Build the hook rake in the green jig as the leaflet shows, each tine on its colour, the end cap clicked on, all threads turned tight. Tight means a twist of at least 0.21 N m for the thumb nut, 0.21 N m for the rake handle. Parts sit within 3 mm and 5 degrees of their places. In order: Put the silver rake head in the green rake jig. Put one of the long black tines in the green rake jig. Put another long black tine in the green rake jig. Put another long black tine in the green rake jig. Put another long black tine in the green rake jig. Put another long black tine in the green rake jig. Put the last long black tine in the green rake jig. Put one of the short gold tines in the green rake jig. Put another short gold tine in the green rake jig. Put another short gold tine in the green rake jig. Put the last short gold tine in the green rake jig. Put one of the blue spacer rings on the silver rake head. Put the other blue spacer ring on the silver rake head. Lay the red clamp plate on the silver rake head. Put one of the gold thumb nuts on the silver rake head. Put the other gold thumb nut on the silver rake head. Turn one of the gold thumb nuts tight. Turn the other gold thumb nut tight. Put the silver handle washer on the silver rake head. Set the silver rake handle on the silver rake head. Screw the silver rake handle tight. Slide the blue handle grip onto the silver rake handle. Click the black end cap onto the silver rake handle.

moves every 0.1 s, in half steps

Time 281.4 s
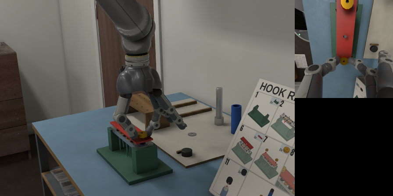C518 R488607505499600500593501536022t500478676i530608670m500522678r470608670e422465510

R498500496498608499500
R498500496498608499500i500497502r500497502
R498500499498608499500i500495503r500495503
R497500497498608499500
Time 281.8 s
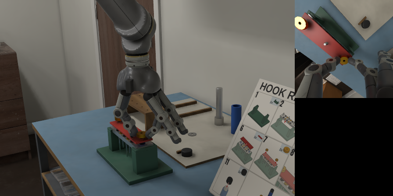C518 R488607505500600499589500455021t500478676i530605672m500522678r470605672e422466518

R497500497500608500500i500498501r500498501
R497500497500606500500t500508497i500498501r500498501
R497500497498606499500
R497500497498608499500
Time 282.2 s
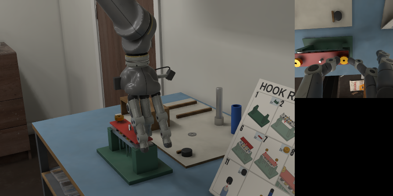C518 R488607504500600499527499404021t500477676i530603673m500521678r470603673e421468527

R496500499500608500500i500498501r500498501
R496500499500608500500
R497500500498608499500
R497500500498608499500
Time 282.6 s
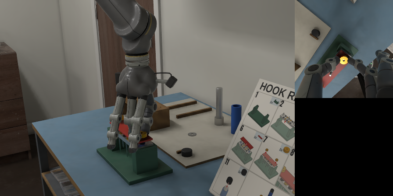C518 R488607504500600499455499411021t500477676i530601674m500521677r470601674e421473538

R497500500500608500500t500509497i500498501r500498501
R496500499500606500500
R496500499500606500500
R497500500500604500500
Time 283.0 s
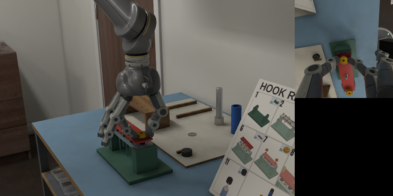C518 R488607504500600499404500473021t500476676i530600675m500520677r470600675e422480549

R497500500498594499500
R497500500498566499500
R498500499500536500500
R498500499502516501500
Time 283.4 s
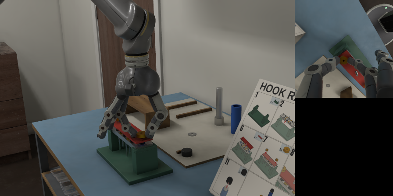C518 R488607504500600499404500526021t500476676i530600675m500520677r470600675e422487557

Rt500508497i500499500m500490496r500499500
Rm500492497
Rt500504499i500499500m500496499r500499500
hold
Rt500501500m500498500
R498500499t500499500m500500499
Rt500498500m500502500
R498500499t500497500m500503500
